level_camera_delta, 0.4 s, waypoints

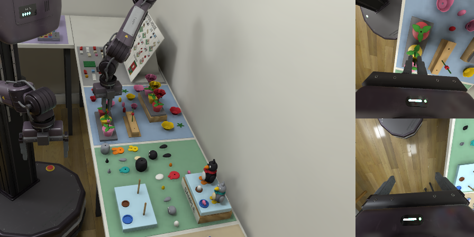R -297 802 805, 0 100 0, 97 0 26, 110. L -166 873 1193, -1 100 0, 89 1 46, 11. Base. Camera 975, 10 59 80, 99 -16 0

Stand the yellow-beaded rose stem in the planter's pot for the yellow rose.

R500500500 L500510500500499499510 B500500500
